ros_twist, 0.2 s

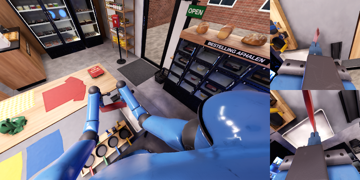R 582 -101 207, 0 0 -100, 100 -9 0, 2. L 600 97 207, 1 0 -100, 100 -8 1, 2. Base. Camera 103 -30 938, 60 -23 -77, -36 -93 0

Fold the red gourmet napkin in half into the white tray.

right_twist: {linear: {x: 0.000, y: 0.000, z: 0.000}, angular: {x: 0.00, y: 0.00, z: 0.00}}
right_gripper: {position: 0.000}
left_twist: {linear: {x: 0.000, y: 0.000, z: 0.000}, angular: {x: 0.00, y: 0.00, z: 0.00}}
left_gripper: {position: 0.001}
cmd_vel: {linear: {x: 0.073, y: -0.244}, angular: {z: -0.21}}
